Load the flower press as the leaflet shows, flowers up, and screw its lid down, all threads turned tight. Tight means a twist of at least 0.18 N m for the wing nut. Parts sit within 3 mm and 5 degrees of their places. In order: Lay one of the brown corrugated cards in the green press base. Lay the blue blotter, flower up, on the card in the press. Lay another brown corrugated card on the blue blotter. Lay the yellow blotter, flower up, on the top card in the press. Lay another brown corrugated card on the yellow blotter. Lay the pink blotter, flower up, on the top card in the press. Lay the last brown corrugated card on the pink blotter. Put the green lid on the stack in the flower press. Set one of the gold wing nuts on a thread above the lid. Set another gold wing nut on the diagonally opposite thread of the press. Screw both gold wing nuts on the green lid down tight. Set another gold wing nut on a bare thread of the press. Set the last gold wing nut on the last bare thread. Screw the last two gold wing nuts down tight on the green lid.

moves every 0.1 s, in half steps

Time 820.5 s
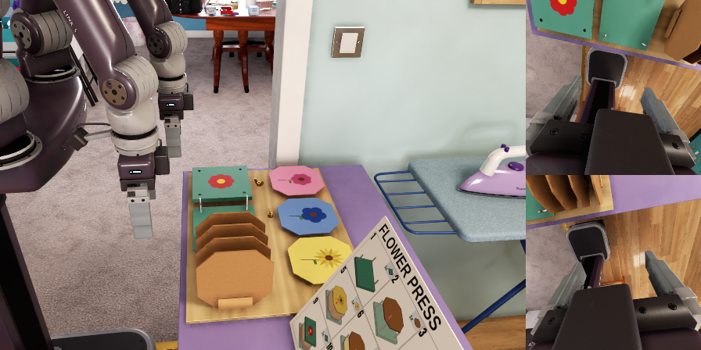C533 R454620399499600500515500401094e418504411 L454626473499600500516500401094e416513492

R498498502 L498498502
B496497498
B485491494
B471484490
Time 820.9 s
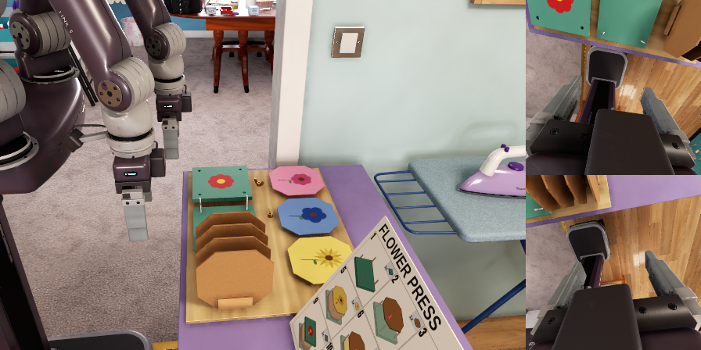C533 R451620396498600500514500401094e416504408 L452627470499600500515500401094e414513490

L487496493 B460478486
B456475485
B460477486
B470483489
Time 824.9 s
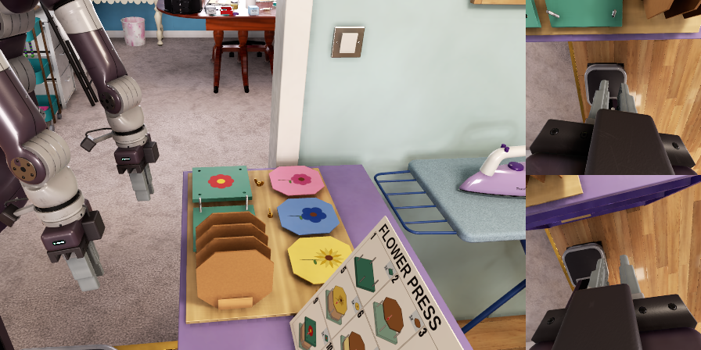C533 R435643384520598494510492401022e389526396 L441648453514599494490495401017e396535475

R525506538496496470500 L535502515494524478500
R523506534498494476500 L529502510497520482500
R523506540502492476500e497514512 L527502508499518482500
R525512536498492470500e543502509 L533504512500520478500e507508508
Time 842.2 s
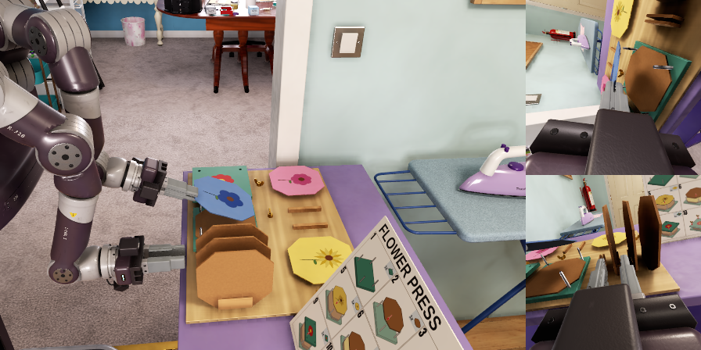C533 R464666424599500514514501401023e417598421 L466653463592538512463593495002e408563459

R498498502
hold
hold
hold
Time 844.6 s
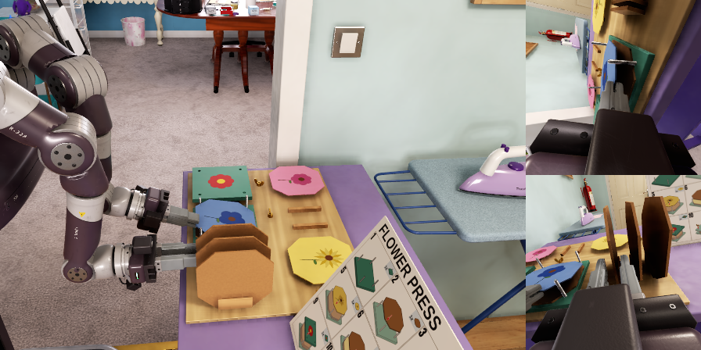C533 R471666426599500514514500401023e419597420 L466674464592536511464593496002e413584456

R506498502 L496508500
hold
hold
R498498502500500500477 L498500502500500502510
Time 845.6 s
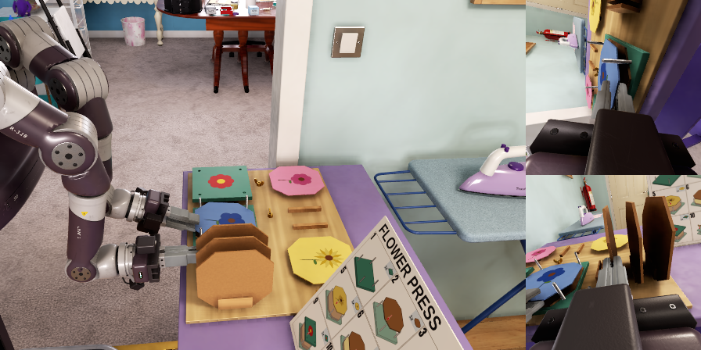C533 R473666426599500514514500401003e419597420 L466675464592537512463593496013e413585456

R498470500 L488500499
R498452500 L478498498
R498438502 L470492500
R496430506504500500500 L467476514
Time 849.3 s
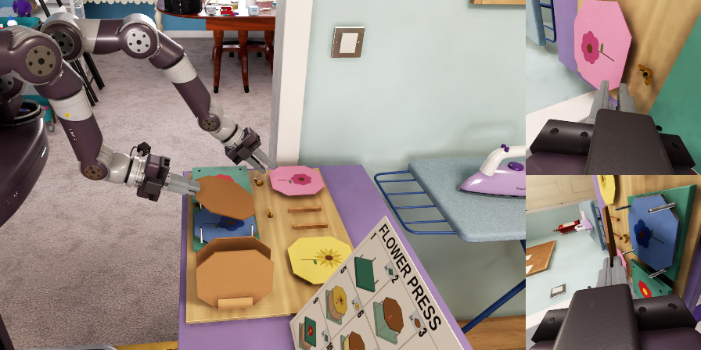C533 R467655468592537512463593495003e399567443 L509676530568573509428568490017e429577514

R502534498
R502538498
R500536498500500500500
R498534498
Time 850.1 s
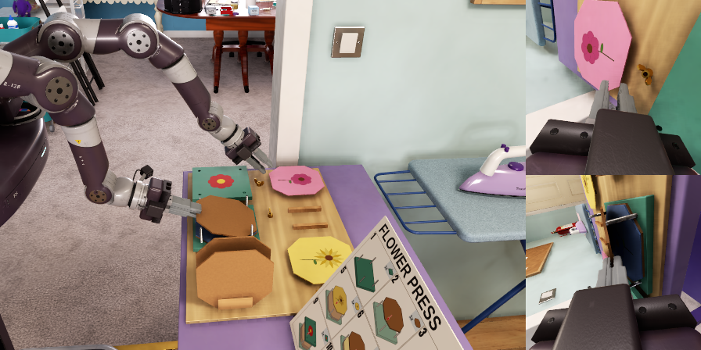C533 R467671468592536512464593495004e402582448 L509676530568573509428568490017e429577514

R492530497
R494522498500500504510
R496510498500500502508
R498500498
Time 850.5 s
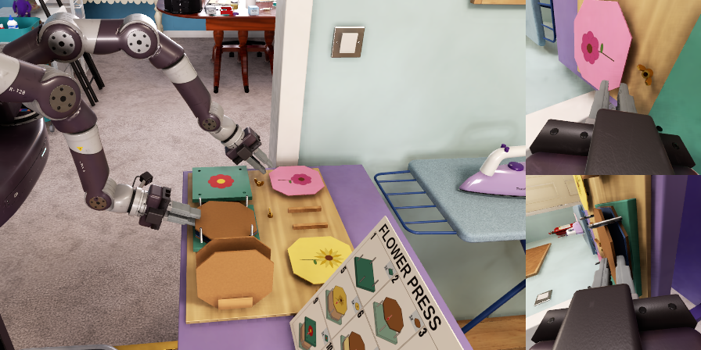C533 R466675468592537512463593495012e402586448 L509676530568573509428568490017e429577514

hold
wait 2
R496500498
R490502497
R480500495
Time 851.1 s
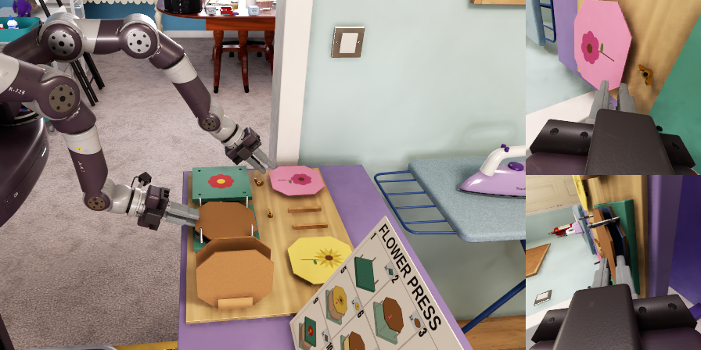C533 R465675467592537511463593495012e401586449 L509676530568573509428568490017e429577514

R471492492
R471474484500500502500
R478456472498500504500
R493442452499500508500
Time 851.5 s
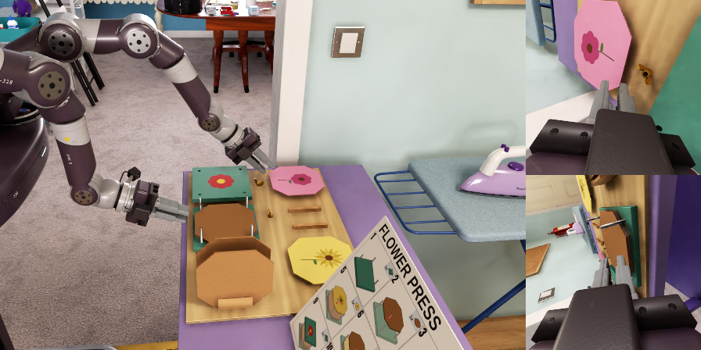C533 R459669463591540512461592494012e398580447 L509676530568573509428568490017e429577514

R509436437499500510500
R535446433499500514500
R558466438499500516500
R576480440497500518500
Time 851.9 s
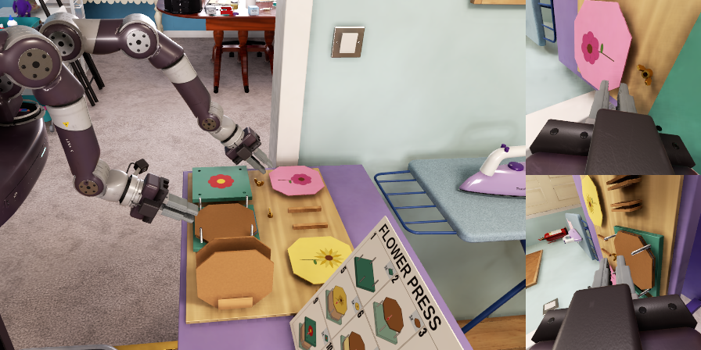C533 R469659450586550512451587493012e403565434 L509676530568573509428568490017e429577514

R584490444495502518500
R588492445497502518500
R586494448497500520503
R587496454497500520500
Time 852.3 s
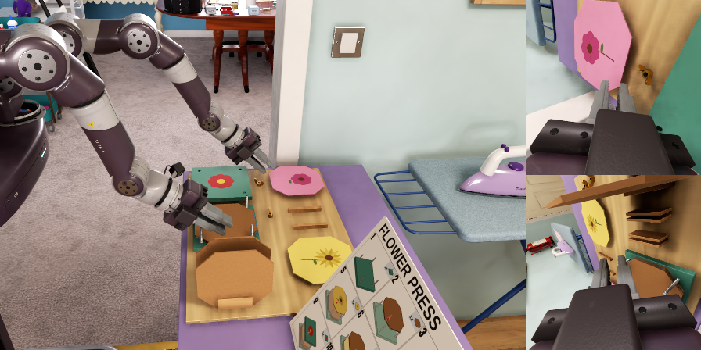C533 R488659439578562510438578492015e413560423 L509676530568573509428568490017e429577514

R590502465497500518500
R591512485497500516500
R590520503499500514500
R583528510499500510500
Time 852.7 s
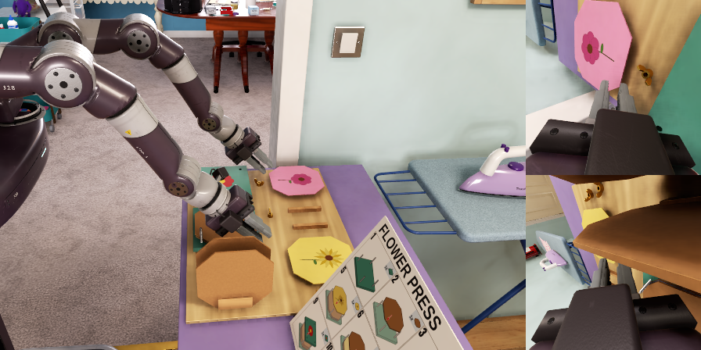C533 R508662437569571509429570490015e424566419 L509676530568573509428568490017e429577514

R571536511499500508500
R551546510
R531550508
R518544505
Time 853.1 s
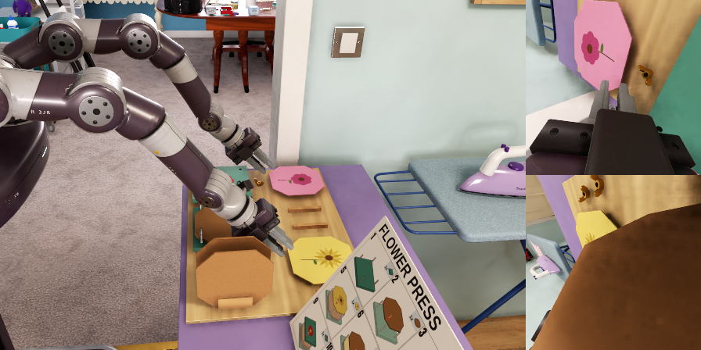C533 R519673438567574509427568490015e434577421 L509676530568573509428568490017e429577514

R510534503500500500500
R504516504
hold
hold
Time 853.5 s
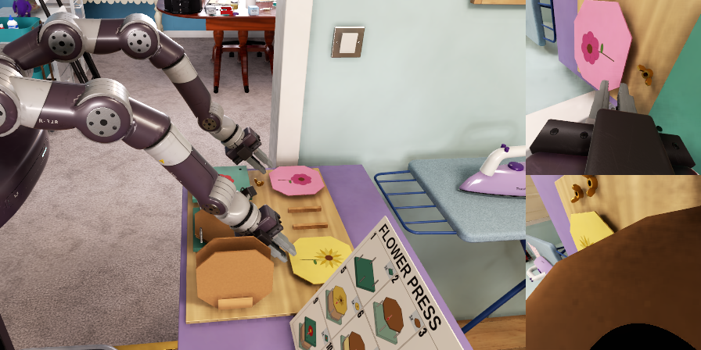C533 R520676439567574509427567490015e436582421 L509676530568573509428568490017e429577514

hold
hold
hold
R500506498
R502512500
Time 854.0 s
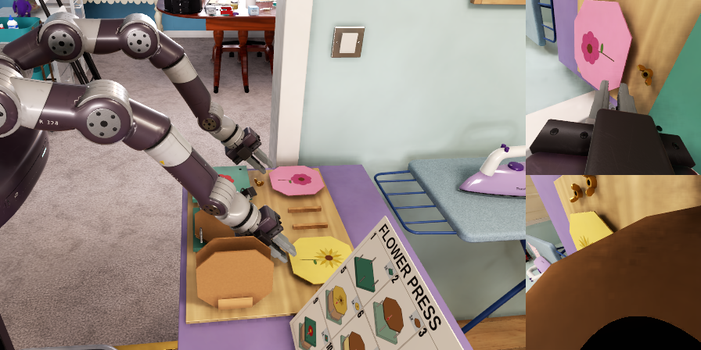C533 R520676439567574509427568490015e436582421 L509676530568573509428568490017e429577514

R502518500502500498500
R504520502
R506516502
R510508501
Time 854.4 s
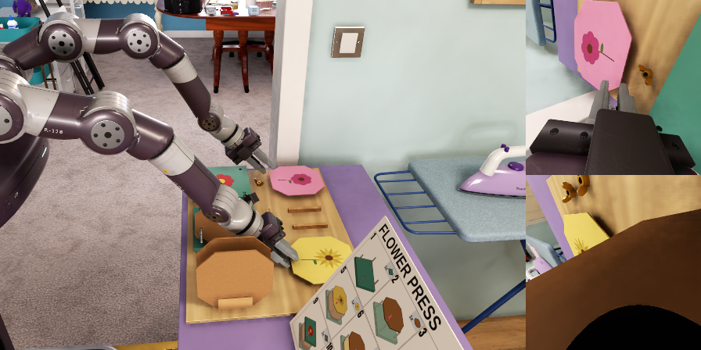C533 R522681439567573509427568490015e437587421 L509676530568573509428568490017e429577514

R508502499
R506498500
hold
hold
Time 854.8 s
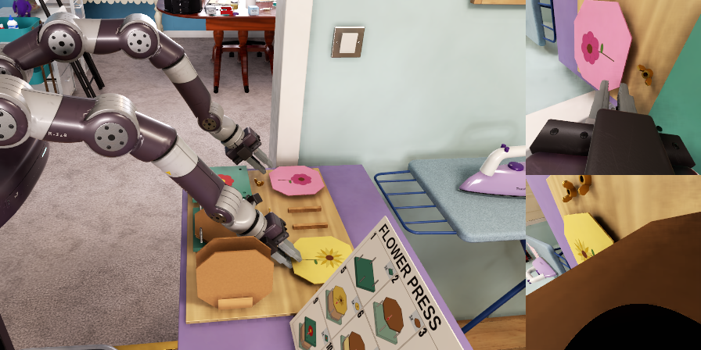C533 R524681440567573509427568490015e438589422 L509676530568573509428568490017e429577514

R498498498
R498498498500500498484
hold
R498498498500500500500
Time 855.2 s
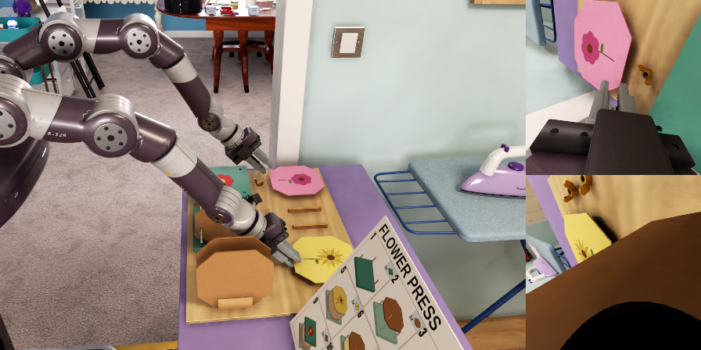C533 R524681440568573509428569490008e437589422 L509676530568573509428568490017e429577514

hold
hold
hold
hold
R498488498500500496500
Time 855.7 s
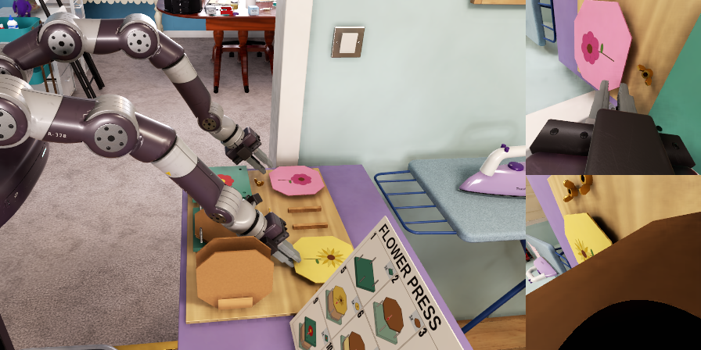C533 R524681440568572509428569490008e438589422 L509676530568573509428568490017e429577514

R498476498501500488500
R498460496502500478500
R496446496504500472500
R492430499504500468500
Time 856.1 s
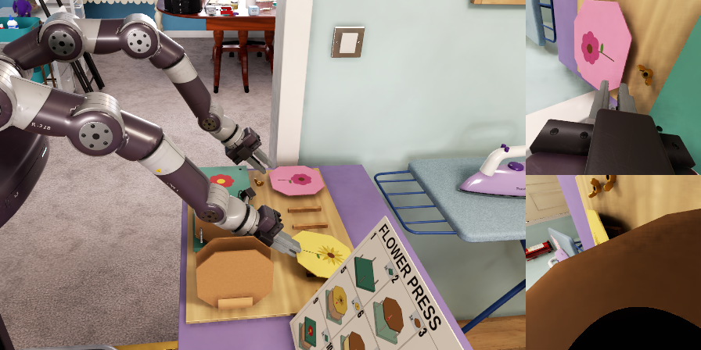C533 R524673440578561510439579492004e432588421 L509676530568573509428568490017e429577514

R486424499504500468500
R470430506504500472500
R455440515504500478500
R436458529503500486500
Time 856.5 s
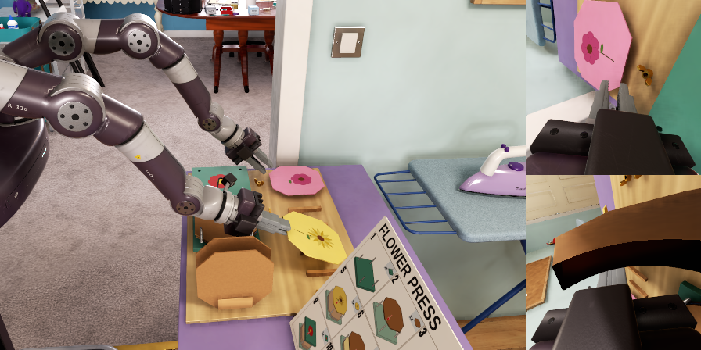C533 R517658442590542512458591495001e425580421 L509676530568573509428568490017e429577514

R421478538501500492500
R413488544
R409490547
R409492545500500498500
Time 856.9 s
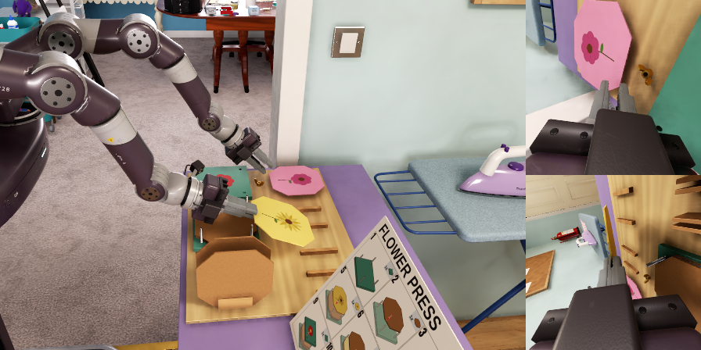C533 R498655451591540513460592495001e415573427 L509676530568573509428568490017e429577514

R409492545500500496500
R409492545
R409492545
R411492545500500498500
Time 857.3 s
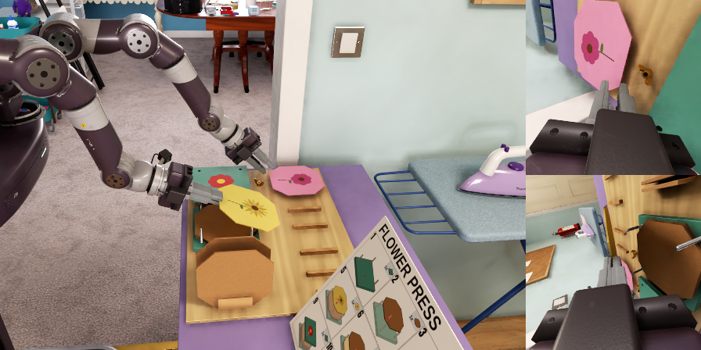C533 R478654461591539512462592495001e405569435 L509676530568573509428568490017e429577514

R415492542
R432492533502500498500
R453496521
R477498510
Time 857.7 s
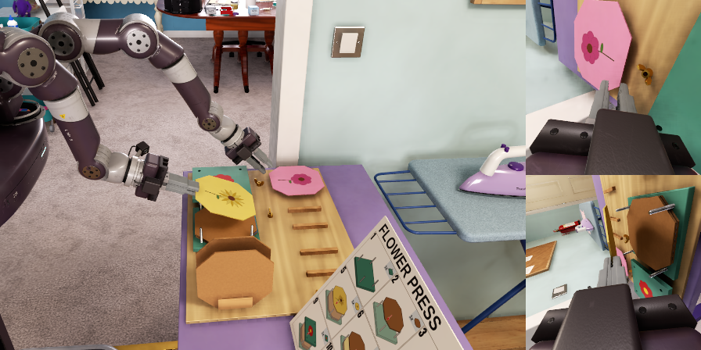C533 R466653467592537513463593495001e397567441 L509676530568573509428568490017e429577514

hold
R498498498
hold
R498498498
R500508498
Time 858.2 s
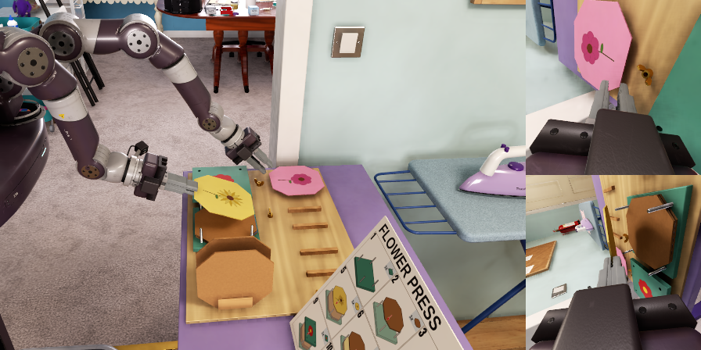C533 R466653467592537513463593495001e396567441 L509676530568573509428568490017e429577514

R502520500
R504530500498500500500
R504538500
R502536500
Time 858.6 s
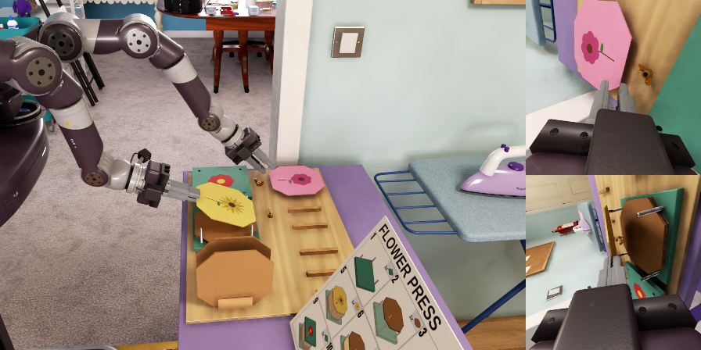C533 R467660468592538512463593494001e398573443 L509676530568573509428568490017e429577514

R500532500
R496532498
R492532497
R490534497
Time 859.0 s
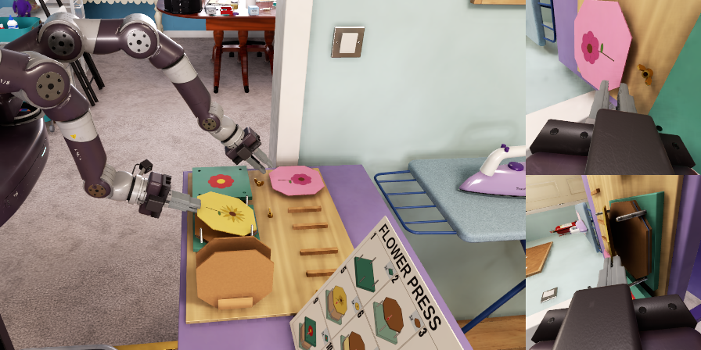C533 R467667468592537512463593495001e400579445 L509676530568573509428568490017e429577514

R490534497
R492526497
R494518496500500502511
hold
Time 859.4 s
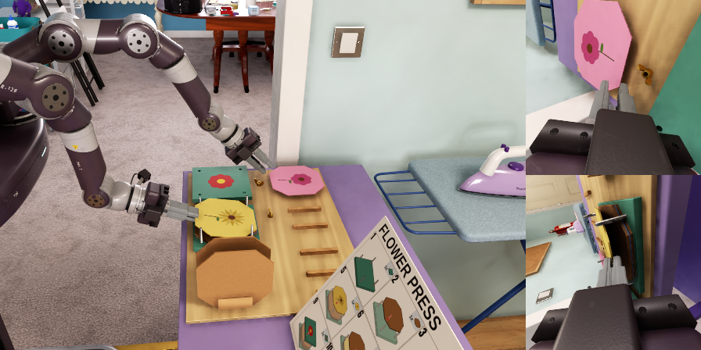C533 R465673468592537512463593495007e400585446 L509676530568573509428568490017e429577514

R498502498
hold
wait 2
R494500498
R488500497
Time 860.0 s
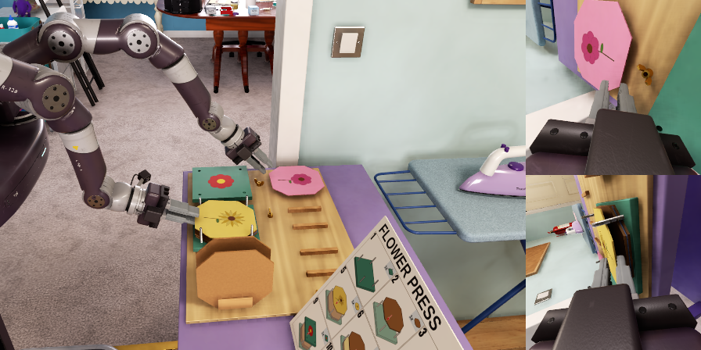C533 R465674468592538512462593495013e400585446 L509676530568573509428568490017e429577514

R480498495
R473494492498500498500
R473486482490498497500
R476480470479496493503
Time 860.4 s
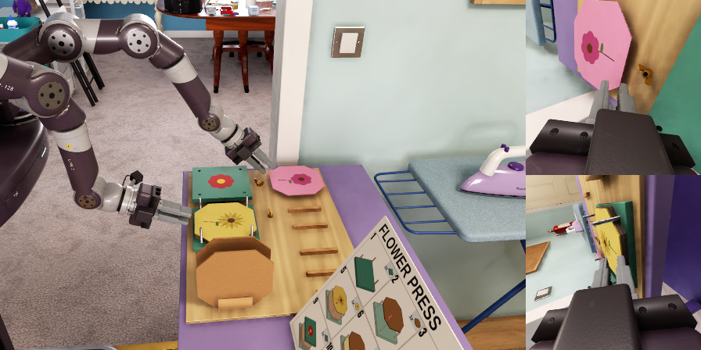C533 R460673466592537512464593491013e397584447 L509676530568573509428568490017e429577514

R490482451463494487500
R503488434451492482500
R509490427444490480500
R511490429442488480500
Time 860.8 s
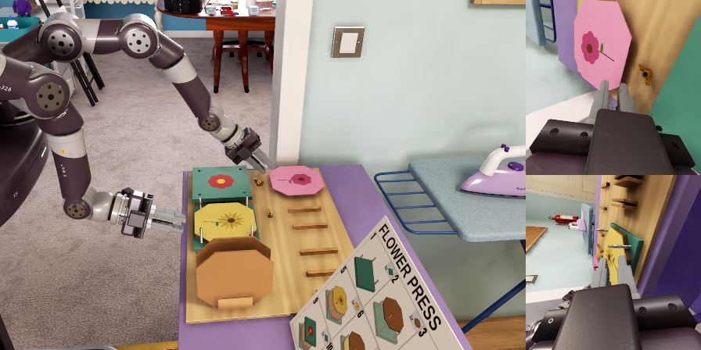C533 R460670453595529507476588458016e399584444 L509676530568573509428568490017e429577514

R511492427442490480500
R509490429444490480503
R507490429444490480500
R509490429444490480500
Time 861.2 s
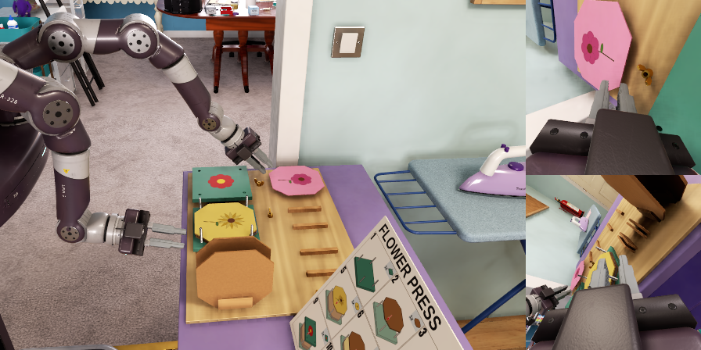C533 R462668438598518505493564423019e406589437 L509676530568573509428568490017e429577514

R509492429442490480500
R509492429442488480503
R507490431442488480500
R507490431444490480500
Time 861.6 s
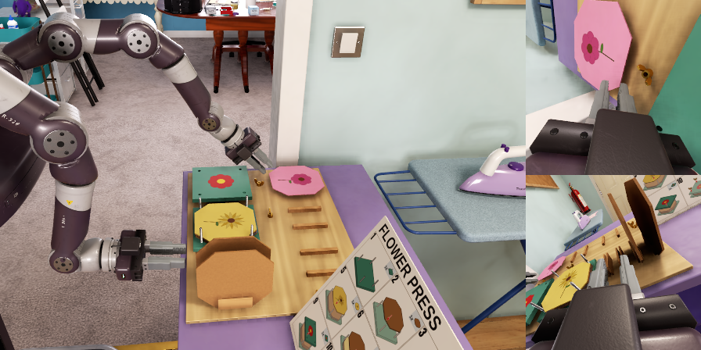C533 R465666423599506509507525404022e415595421 L509676530568573509428568490017e429577514

R504494446457492483500
R503494460467494486500
R501496480
R500498494494498498500
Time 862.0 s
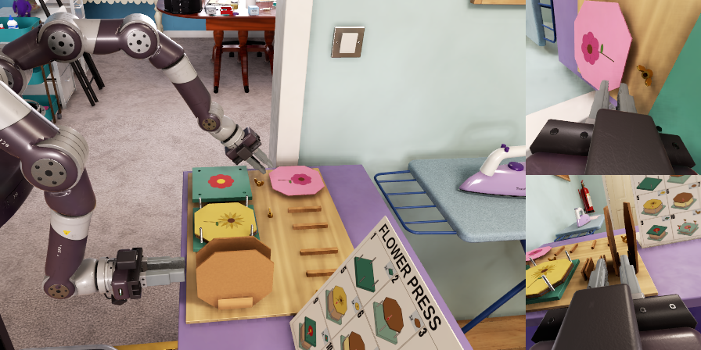C533 R466665415599500513513500401022e418598408 L509676530568573509428568490017e429577514

hold
hold
hold
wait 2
R498498502
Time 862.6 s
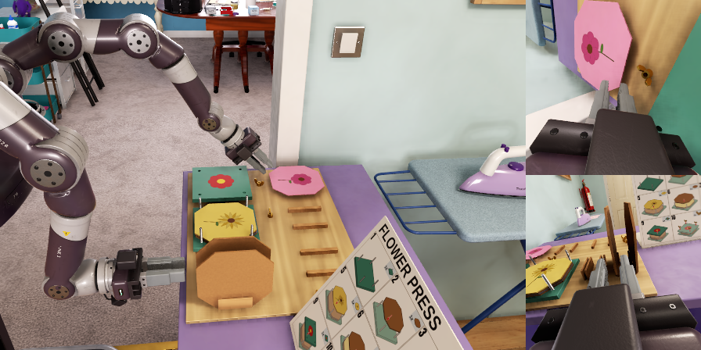C533 R466665415599500514514499401022e418598408 L509676530568573509428568490017e429577514

hold
hold
hold
R508500499
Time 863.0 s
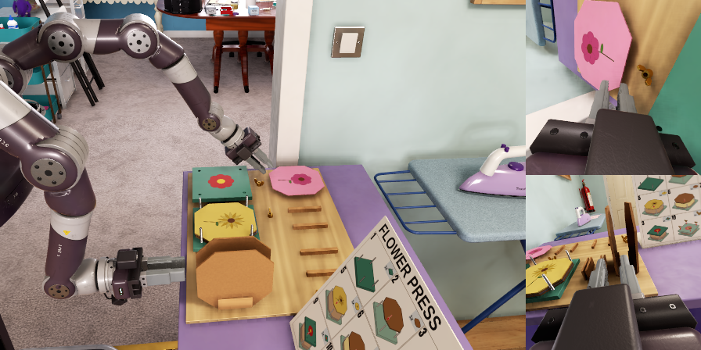C533 R466665415599500514514500401022e418598408 L509676530568573509428568490017e429577514

R518500501502502500500
R526500502
R528498504
R524498504
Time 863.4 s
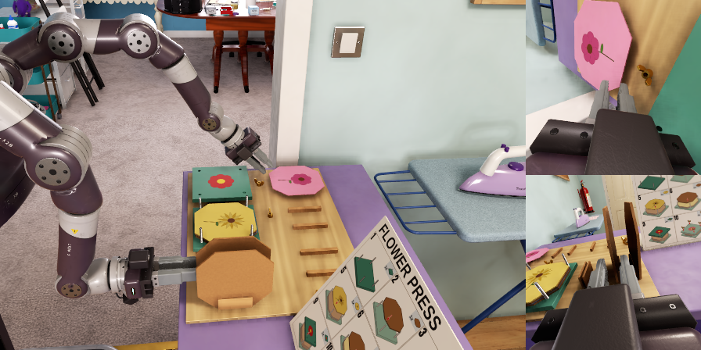C533 R472666416599499513513500401022e419598409 L509676530568573509428568490017e429577514

R516498503
R508498499
hold
hold
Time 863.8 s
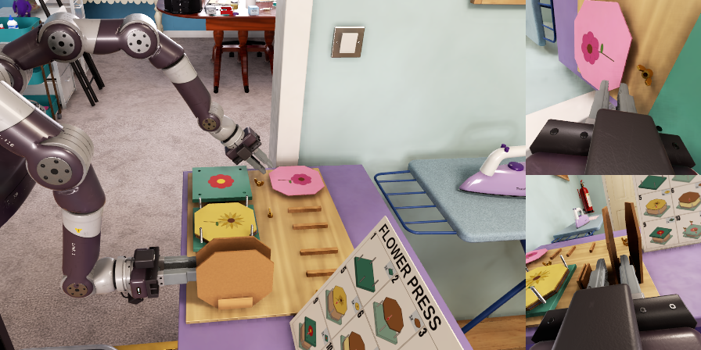C533 R474666416599500513513500401022e420597409 L509676530568573509428568490017e429577514

R498498500500500500478
hold
hold
hold
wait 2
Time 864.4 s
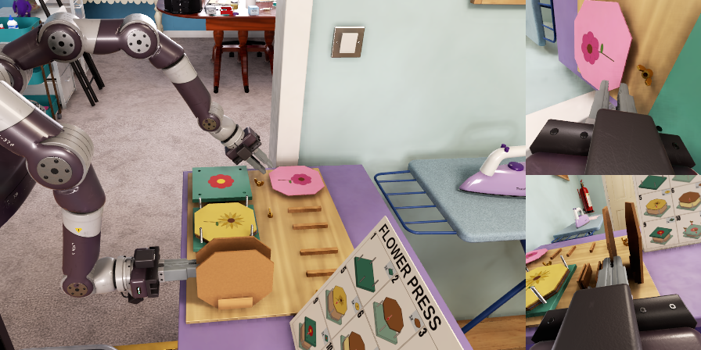C533 R474666416599500513513500401003e420597409 L509676530568573509428568490017e429577514

R498486498
R498470498
R498452500
R498438500
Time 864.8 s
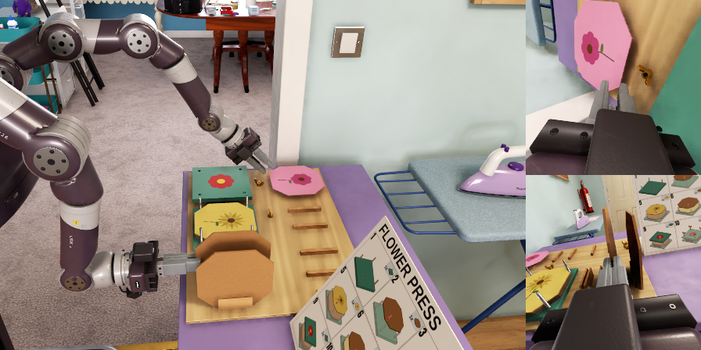C533 R474660416599500513513500401003e419591409 L509676530568573509428568490017e429577514

R498430504504500502500
R497430510512500503500
R496448524527500508500
R495470538541500511500e474458534 Le498502500
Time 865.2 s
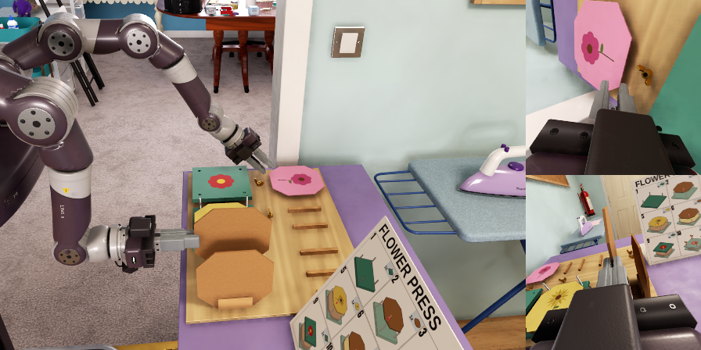C533 R473647419599503513512511401003e416576411 L509676530568573509428568490017e429577514

R494486549549504514500
R492496555551506518500
R490504561551508518500
R491510563551510518500
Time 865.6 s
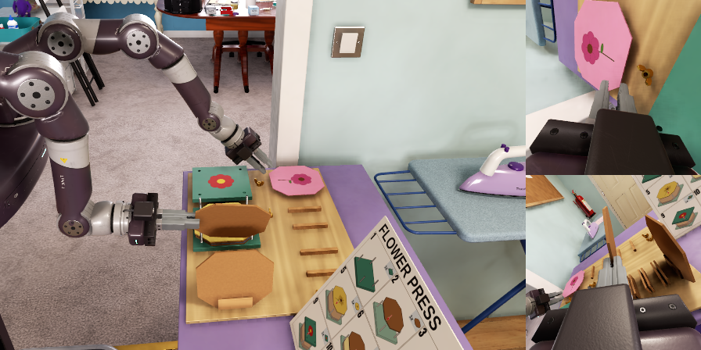C533 R472646430599511511504548412003e410571422 L509676530568573509428568490017e429577514

R491512563551510518500
R489512565551512518500
R489512565552512520500
R489512565552510520500
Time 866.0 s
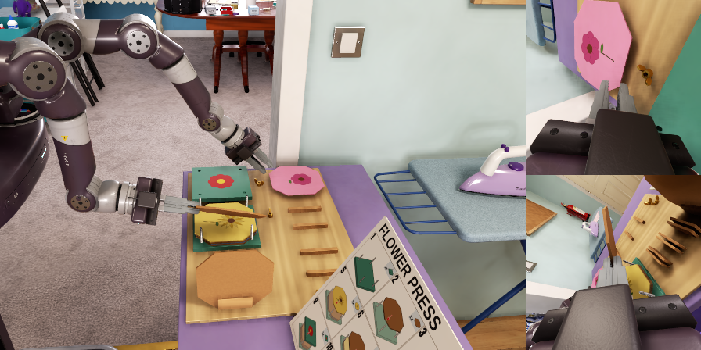C533 R470649444597521507488577437003e404568433 L509676530568573509428568490017e429578514

R489510565551510518500
R489512565549512518500
R489512565550512520500
R489512563549510518500
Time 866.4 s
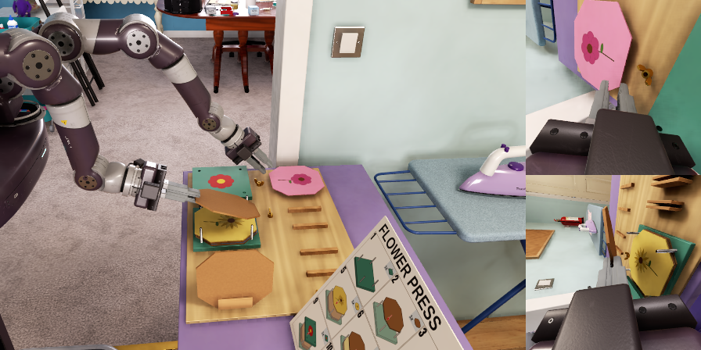C533 R468652459594532508471592473003e399567440 L509676530568573509428568490017e429578514

R492506551539508515500
R495504536529504512500
R495502518516502505500
hold
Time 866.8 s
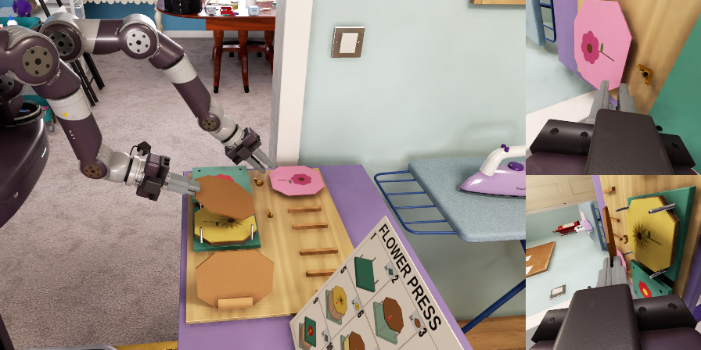C533 R467653468592538512462593495003e398567442 L509676530568573509428568490017e429578514

hold
hold
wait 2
R498496496
hold
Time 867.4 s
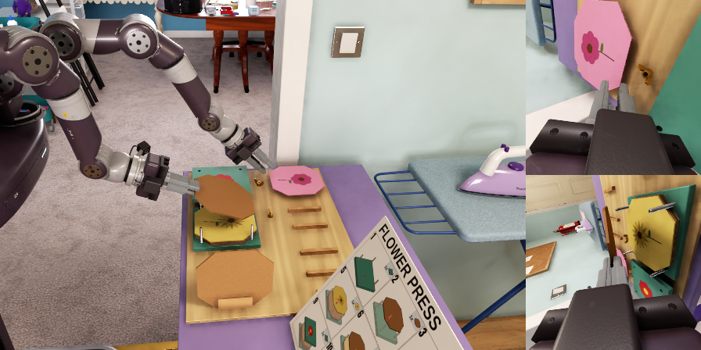C533 R467653468592538512463593495003e398567442 L509676530568573509428568490017e429578514

hold
hold
R500508498
R502520498500502500500
R504532498498502502500 L498498498
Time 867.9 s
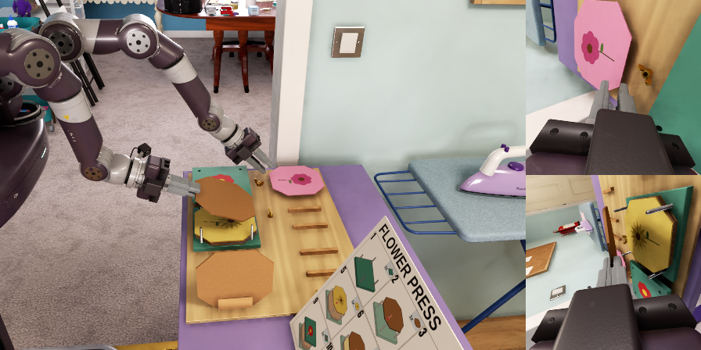C533 R467655467592538511463593495003e398569443 L509676530568573509428568490017e429578514

R504536500
R502534500 L500504496
R500530498 L504512494
R496532498 L505518492
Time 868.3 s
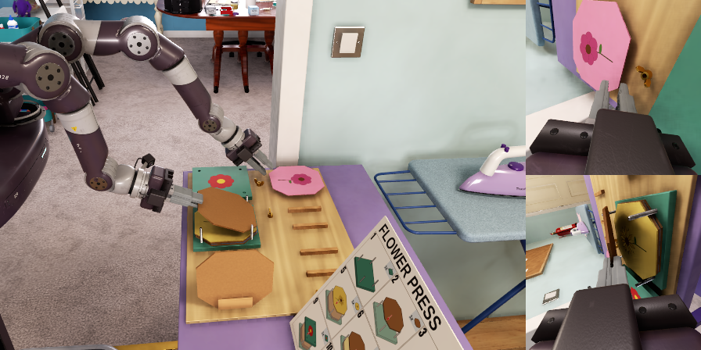C533 R468663468592539511462592495003e401575445 L509677530568573509428568490017e429579514

R492532499 L505520490500500500500
R488534497 L507516491
R490534497 L512508495
R494526496 L510502499
